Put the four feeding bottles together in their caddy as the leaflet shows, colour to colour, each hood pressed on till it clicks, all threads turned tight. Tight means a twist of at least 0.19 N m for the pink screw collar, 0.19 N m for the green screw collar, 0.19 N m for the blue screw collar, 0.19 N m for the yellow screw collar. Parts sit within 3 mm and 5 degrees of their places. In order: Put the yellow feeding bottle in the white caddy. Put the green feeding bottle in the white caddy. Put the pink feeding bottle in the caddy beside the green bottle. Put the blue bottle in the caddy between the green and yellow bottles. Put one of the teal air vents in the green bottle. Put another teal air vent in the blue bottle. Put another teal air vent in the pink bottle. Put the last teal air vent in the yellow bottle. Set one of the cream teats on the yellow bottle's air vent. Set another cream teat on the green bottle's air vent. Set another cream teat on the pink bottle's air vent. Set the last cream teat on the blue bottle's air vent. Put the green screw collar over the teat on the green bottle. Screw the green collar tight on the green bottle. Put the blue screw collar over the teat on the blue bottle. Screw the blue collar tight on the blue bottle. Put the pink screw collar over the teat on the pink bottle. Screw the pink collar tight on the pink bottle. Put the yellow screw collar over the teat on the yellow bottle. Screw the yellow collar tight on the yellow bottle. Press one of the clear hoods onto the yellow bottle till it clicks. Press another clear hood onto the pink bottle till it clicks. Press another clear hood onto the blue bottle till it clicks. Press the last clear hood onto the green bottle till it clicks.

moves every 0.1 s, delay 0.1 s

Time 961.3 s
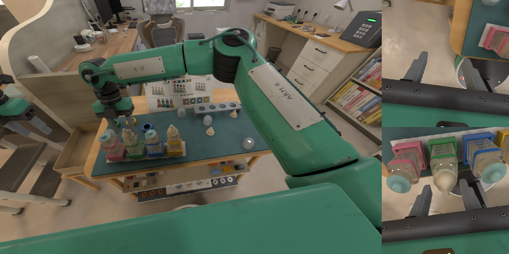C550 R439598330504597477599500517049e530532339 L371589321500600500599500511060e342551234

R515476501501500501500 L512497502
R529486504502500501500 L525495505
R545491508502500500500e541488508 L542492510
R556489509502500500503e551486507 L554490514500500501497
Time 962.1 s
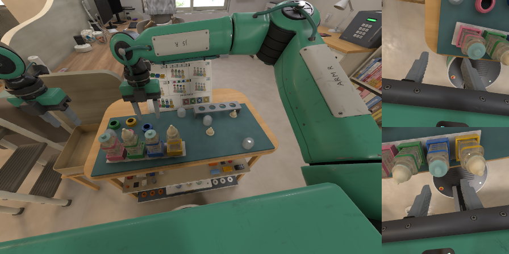C550 R469584335503598483599500517052e560521342 L399584329499600500599501511057e345545255

R564494510502500500500e561498493 L563494515
R564497510502500500503e561502490 L563500515500500500497
R563500510503500500500e559506487 L562508515
R564503510503500500500e559509484 L561515515
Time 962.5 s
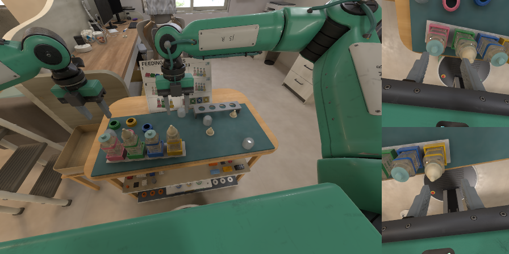C550 R494582340502599486599501517054e586519339 L425582335499600500599501511054e355540276

R564505510503500500500e558510480 L560520515
R563505509503500500500e556511477 L558523515
R562505509503500500500e554514474 L558524515
R562504510503500500503e551516471 L558524514501500499497
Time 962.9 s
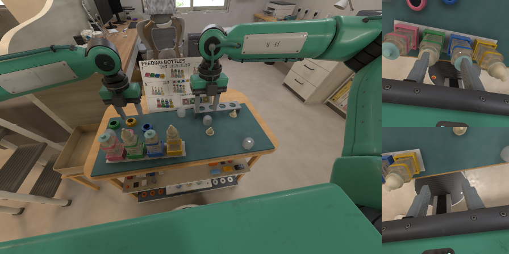C550 R520583344501600491599501517055e611523330 L450590342499600500599501511054e369539297

R562505510e549517468 L558524514
R562504509502500500503e545518466 L557525515
R562505509503500499500e543519464 L557525516
R561505509504500500500e537519463 L556524515
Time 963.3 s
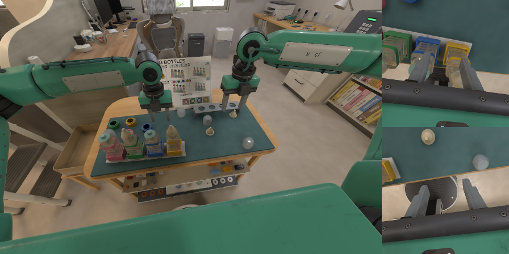C550 R546586349500600494599501517058e633530316 L475601348499600500599501511051e389543313

R558504509503500500500 L556524515
R554503508502500500500 L557525515500500500497
R540502506502500499500 L557524515
R526501504 L556524515501500499500
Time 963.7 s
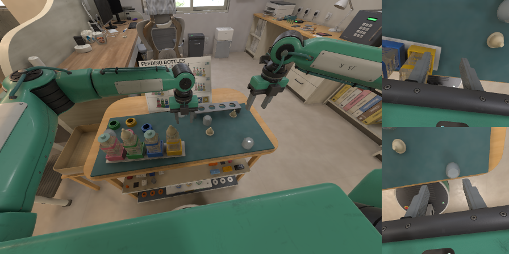C550 R571588353499600498598501517058e647539301 L499611355499600499599501511050e411549324

R512500501 L553523515e555515509
Re501499498 L549521514
L538516511
L525510507
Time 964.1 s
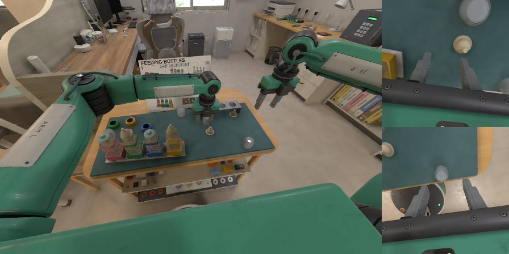C550 R578588354500600500599500517058e650541296 L522621361499600499599501511048e435554329

L510505504
L502501501
hold
hold
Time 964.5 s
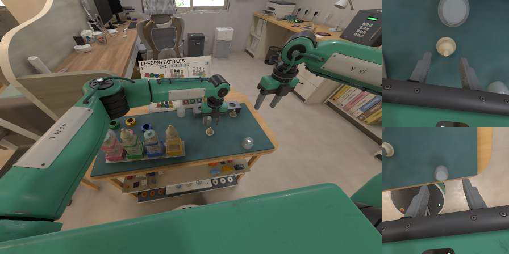C550 R578588354500600500599500517058e650540296 L529624363500600500599500511048e442557329

hold
hold
R498498499 L498499499
hold
L498498499
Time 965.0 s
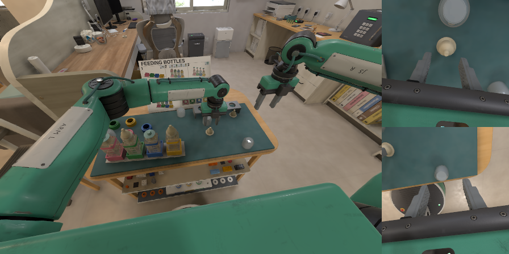C550 R577588354500600500599500517058e650540296 L528624363500600500599500511048e442557329

R499499499
L499499499
hold
L500504499
L502512498
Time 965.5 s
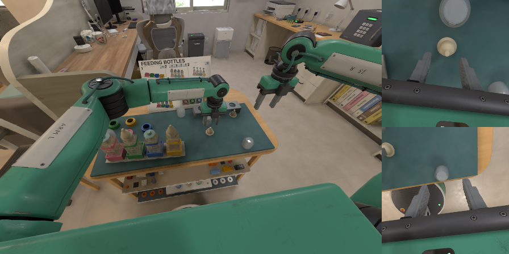C550 R577588354500600500599500517058e650540296 L528624363500600500599500511048e442557329

L502521498
L501528499
L500528499
L499522499
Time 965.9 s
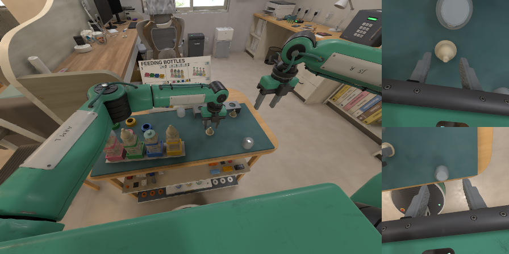C550 R577588354500600500599500517058e650540296 L529633363500600500599500511048e443562329

L499514499
hold
L500500499500500500479
hold
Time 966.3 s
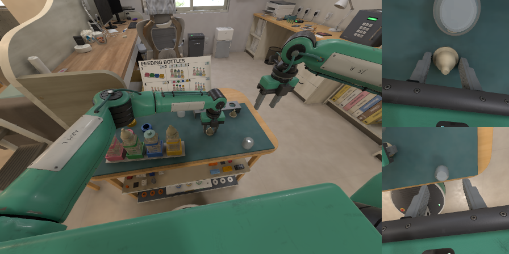C550 R577588354500600500599500517058e650540296 L529639362500600500599500511048e444566328

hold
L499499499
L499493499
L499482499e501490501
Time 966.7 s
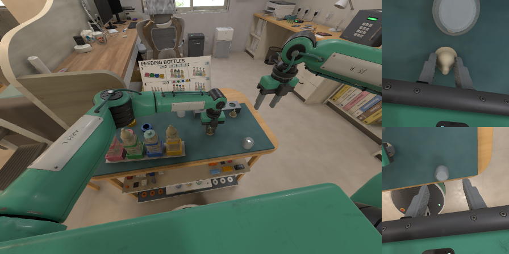C550 R577588354500600500599500517058e650540296 L529639363500600500599500511029e444566328

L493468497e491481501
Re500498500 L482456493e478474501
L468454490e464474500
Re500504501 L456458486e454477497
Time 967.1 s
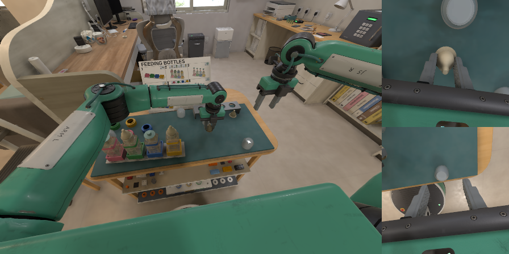C550 R577589354500600500599500517058e650540296 L526629361500600500599500511028e439559329

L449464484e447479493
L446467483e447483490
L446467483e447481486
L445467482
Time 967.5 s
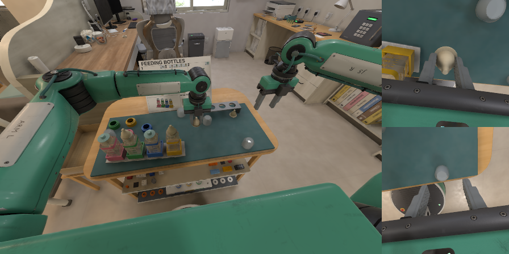C550 R577589354500600500599500517058e650541296 L507612356500600501599500511030e418549326

L446468482
L446468483
L445468483
L446468483e455485471
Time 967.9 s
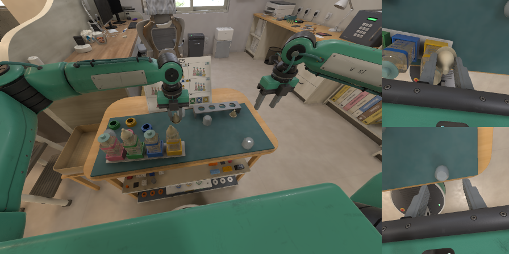C550 R578588354500600500599500517058e650541296 L484599349500600501599500511028e396543317

L445470482e455486467
L443474482e455492464
L440484481e454500460
L439495481500501500500e456505457
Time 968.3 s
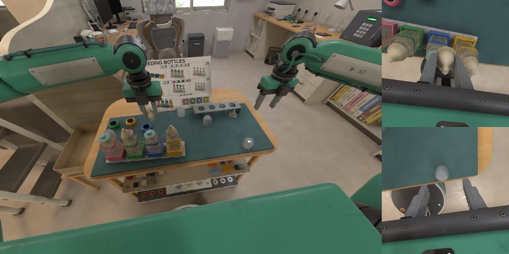C550 R578588354500600500599500517058e650541296 L462587342500600500599500511028e377537304

L439506481
L439514482
L442518482
L445518483
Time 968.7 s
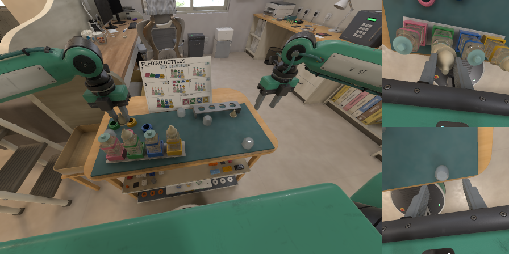C549 R578588354500600500599500517058e651541296 L437588335500600501599499510028e358542284

L455516485
L467511489
L481506494e493500483
Le498497494
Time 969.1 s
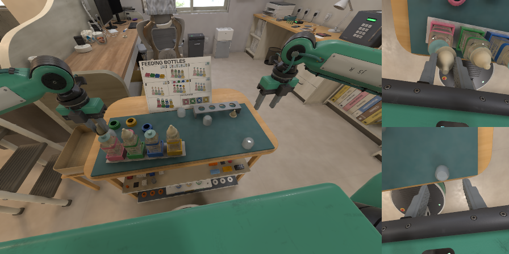C549 R578588354500600500599500517058e651541297 L418595329500600501599500510028e349548267

L499499499
hold
hold
hold
hold
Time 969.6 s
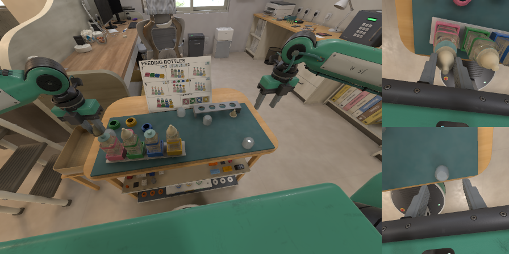C549 R578588354500600500599500517058e651540297 L416595329500600500599500510028e348547265

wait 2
L501506499
L502513499
L501514499
L500512499
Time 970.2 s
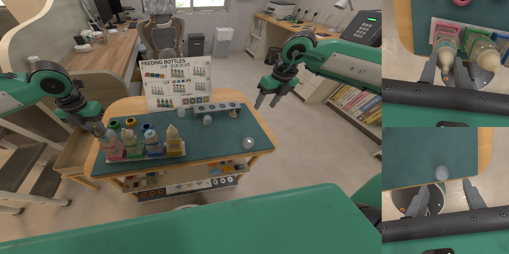C549 R578588354500600500599500517058e651541297 L416598329500600500599500510028e348548265

L500510499
L500507499
L500504499
hold
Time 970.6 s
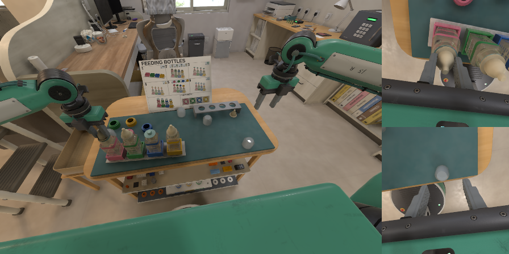C549 R578588354500600500599500517058e651541297 L416602329500600500599500510028e348550265

hold
hold
R498507508503500501500 L500499499500500500518
R495516519506500501497
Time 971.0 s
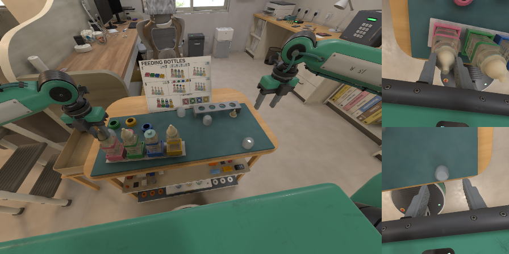C549 R578588355500600500599500517058e651541297 L416603329500600500599500510030e348550265

R492527532508500501500
R490535542511500502497 L500498500
R489541548513500502500e488507521 L500488499
R489541548514500502497e487505521 L500477499
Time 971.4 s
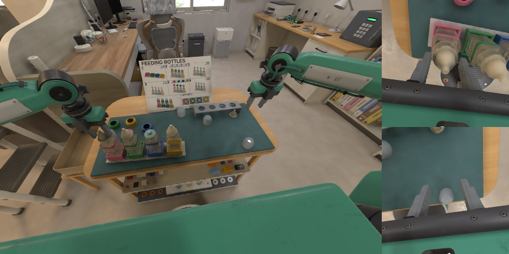C550 R574601369498599512599500517052e648543302 L416602329500600500599500510047e348550265

R490539547514500502500 L500471499
R490536544513500502500 L498473501500498500503
R492528533510500502500 L494487510500495500500
R495518521507500502500 L490504520500490500505
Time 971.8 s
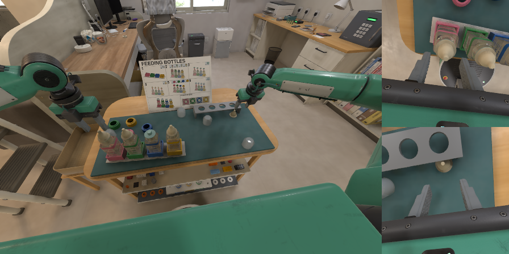C550 R570618388495595529598500517049e642546311 L415592330500600500599500512050e348546265

R498508510 L484520530500486500500
L480530537500483500505
R499499500 L478537541500481500500
L478538543501480500504e509510520
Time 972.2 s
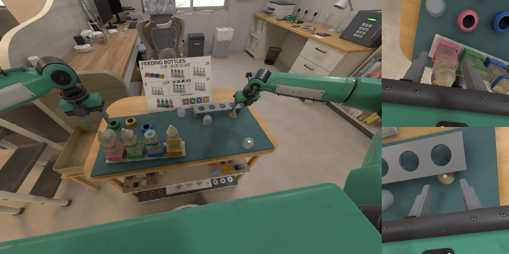C550 R569621392494594533599500517049e640548313 L408601343500600499594500533060e350549269

L478539543501479500500
L478537542501480500505
L479537540501481500500
L480534538501483500500
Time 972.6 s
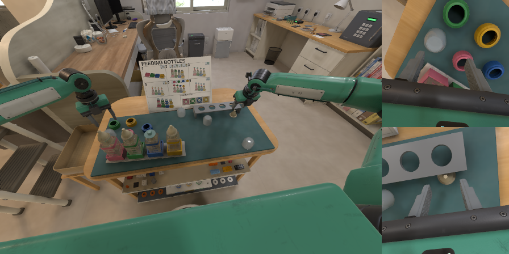C550 R569621392494594534599500517049e640548313 L399618361500600499581500559069e354554278

L485525529501487500500
L490516519501491500500
L495507508
hold
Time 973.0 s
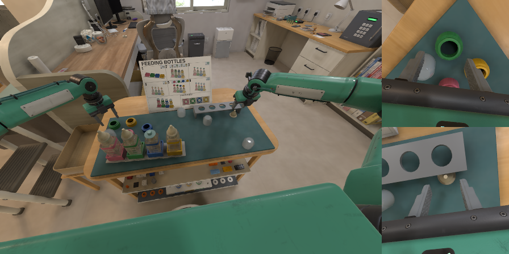C550 R569621392494594534599500517049e640548313 L394628371500600499570500572069e358559285

L500499500
hold
hold
hold
R500508499495500499500
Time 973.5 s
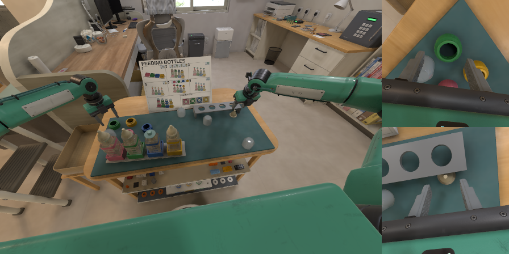C550 R569621392494594534599500517049e640548313 L393628372500600500570500572069e358560285

R499518499490500498500
R499526500491500498500
R500529501495500499500
R500529502
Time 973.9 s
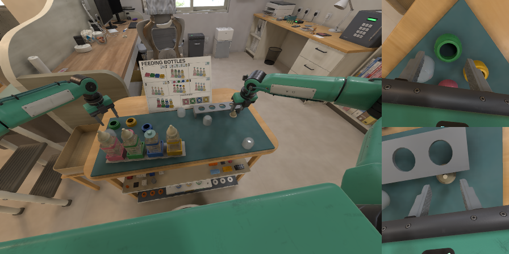C550 R569628392496597524598500517049e637550317 L393628372500600500570500572069e359560285

R499525504
R499516507
R499508508e491502509
R499502505
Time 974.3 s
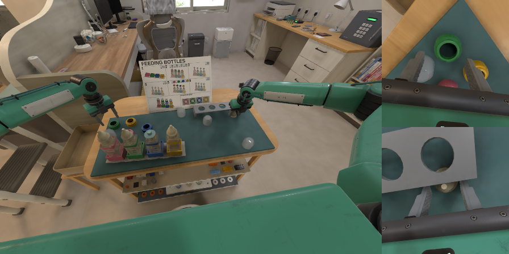C550 R568639394496597522599500517049e634554320 L393628372500600500570500572069e358560285

hold
hold
R500498500500500500475
hold
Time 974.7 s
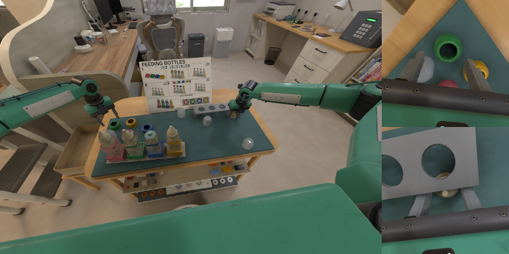C550 R568641396496597522599500517049e633555321 L393629372500600500570500572069e359560285

hold
hold
R501499498
R501497494
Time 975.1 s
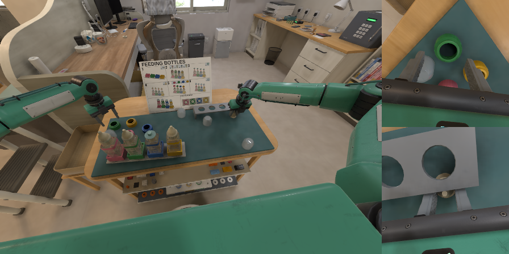C550 R568640396496597522598500517029e633555321 L393629372500600500570500572069e359560285

R502495490
R502494488
R501494489
R501496493
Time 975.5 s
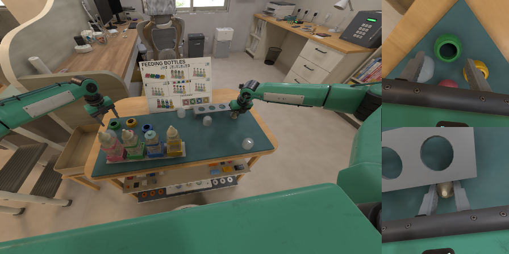C550 R569639393496597522598500517027e635554319 L393629372500600500570500572069e359560285

hold
R500499499
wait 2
R500499498
R500499497
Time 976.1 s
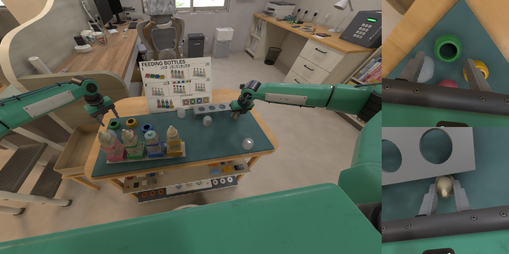C550 R569638391496597522599500517027e636554318 L393629372500600500570500572069e359560285

hold
R500499498
hold
hold
R500487499
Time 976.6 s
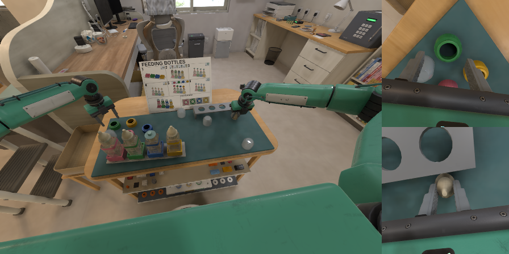C550 R569638390496597522599500517027e636554318 L393629372500600500570500572069e359560286

R500475499
R499466499
R497464497
R485464491
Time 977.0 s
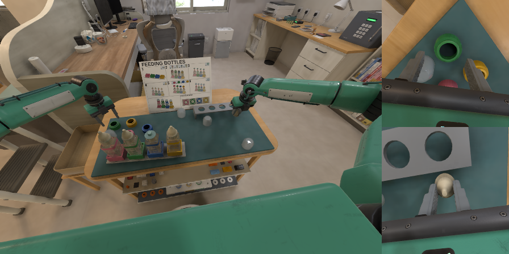C550 R569630390496597522598500517027e637551317 L393629372500600500570500572069e359560285

R472467483
R460469477e485484513
R453470474e481481516
R450470472
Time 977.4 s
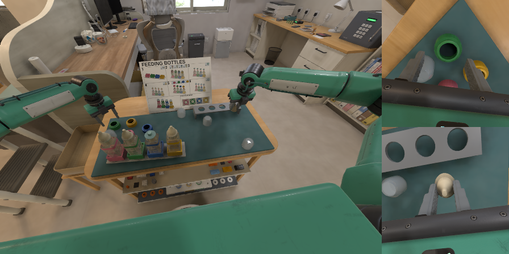C550 R559616385496597522599500517027e635546318 L393629372500600500570500572069e358560286

R450472472
R449471471
R450471472
R451471472e464479520
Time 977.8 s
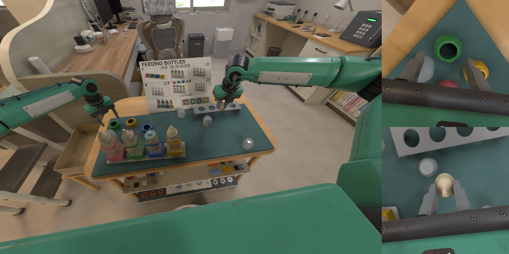C550 R537604373496597522599500517027e625539326 L393629372500600500570500572069e359560286

R450472471
R450471472
R450472471
R449477471e453480515 L501499499
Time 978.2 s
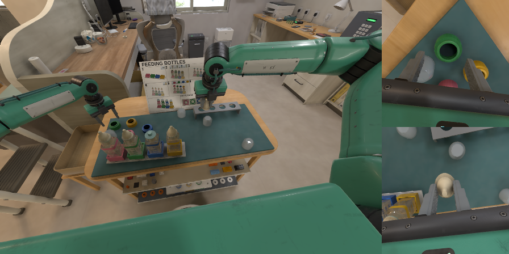C550 R517592361496597522599500517027e610530333 L393629372500600500570500572069e359560286

R448484470e449482514
R446494469e445486513
R446504470
R446512470
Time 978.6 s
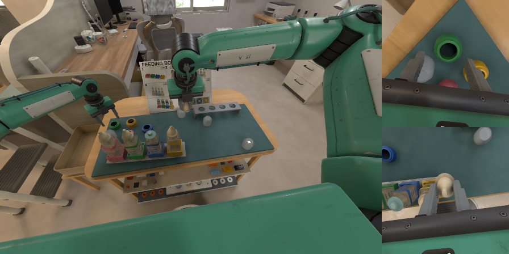C550 R495586349497597522599499517027e589522339 L394629372500600500570500572069e359560286

R448516471
R450518471
R455517474
R465513479
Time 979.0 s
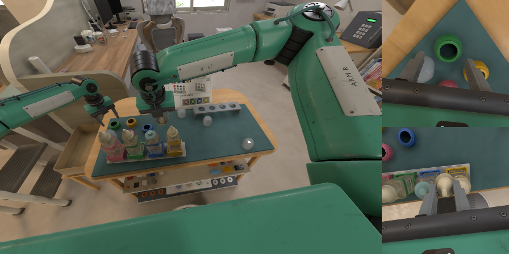C550 R473592337497597522599499517027e565522343 L394629372500600500570500572069e359560286

R478508486
R490503493 L501498499500499501500
hold
L501499499500500500500
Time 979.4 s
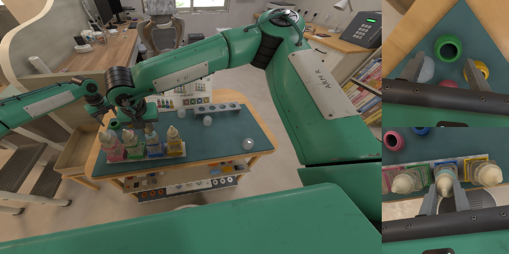C550 R462596331497597522599499517027e552524342 L394629372500600500569500572069e359560286

hold
hold
hold
hold
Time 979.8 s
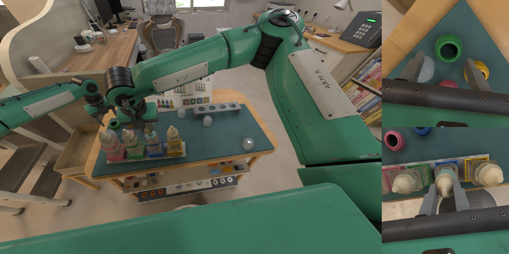C550 R462596331496597522599500517027e552524342 L394629372500600500569500572069e359560286

R502499500
R503499500
hold
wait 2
R500506500e498501500
